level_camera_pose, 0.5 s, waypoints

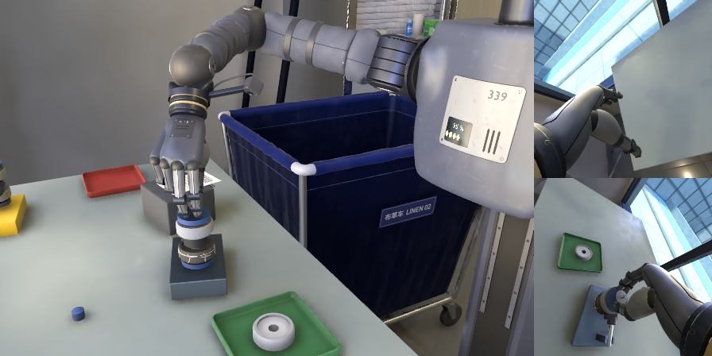R -117 321 656, 0 100 0, -10 0 -99, 19, tips 15 29 124, 24 62 125, 7 63 125, -10 43 56, -22 42 51. L 220 236 213, 0 100 0, 85 0 52, 96, tips 15 12 123, 21 -106 124, 4 -106 125, -13 -107 122, -28 -104 102. Base. Camera 465, 0 39 92, 100 1 0
R471580414500600500490500401019t500500500i500500500m500500500r500500500l500500500 L555559303500600500585500552096t500500500i500500500m500500500r500500500l500500500 B500500500

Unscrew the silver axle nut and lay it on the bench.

R470580414500600500575500434004t501518494i499493498m500492497
